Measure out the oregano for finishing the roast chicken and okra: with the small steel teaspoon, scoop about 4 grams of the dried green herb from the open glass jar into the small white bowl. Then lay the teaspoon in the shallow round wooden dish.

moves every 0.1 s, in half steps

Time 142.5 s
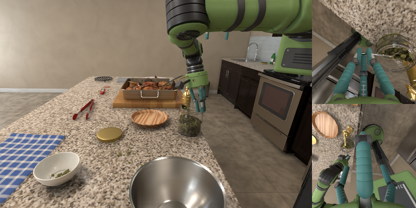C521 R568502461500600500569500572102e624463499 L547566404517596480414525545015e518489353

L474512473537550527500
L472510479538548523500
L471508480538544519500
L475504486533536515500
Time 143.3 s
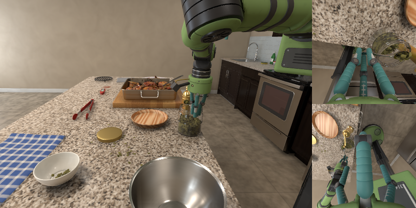C521 R568502461500600500569500572102e624463499 L541568399499600507434494575015e525490331

hold
hold
hold
L490498492
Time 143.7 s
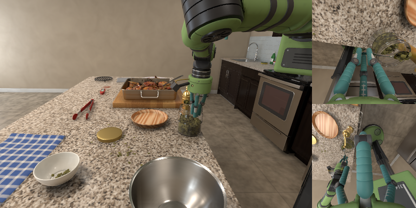C521 R568502461500600500569500572102e624463499 L541568400499600507434494575015e525490331

L480496484
L461492472499498502500
L448488461
L431484446499496502500
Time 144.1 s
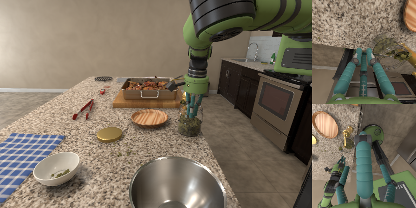C521 R568502461500600500569500572102e624463499 L536567396499600506434494575015e527490326

L418482435499496502500
L407480424497492503500
L400482419497490503500
L398484419497486503500
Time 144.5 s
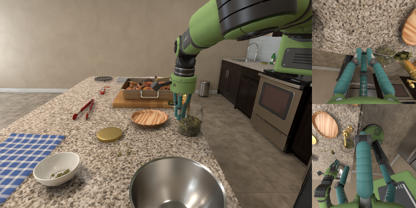C521 R568502461500600500569500572102e624463499 L521564384497600505431494572015e534489316

L399488417499480504500
L401492417499476504500
L403494416499472504500
L405496417497470503500e522504481
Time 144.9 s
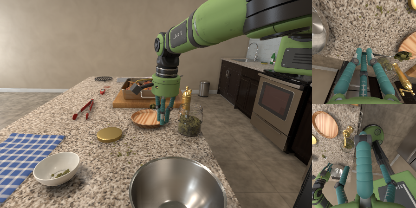C521 R568502461500600500569500572102e624463499 L508563373495600504424494565015e540489310

L405498419497470503500e515504489
L406498421497470503500e506506496
L405500423497470503500
L405500423497468503500
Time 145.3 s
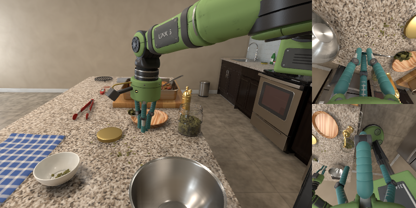C521 R568502461500600500569500572102e624463499 L493563361494600502415494552015e541490308

L406502426497468503500
L407506428497466503500
L408512431497466503500
L412524434497464503500
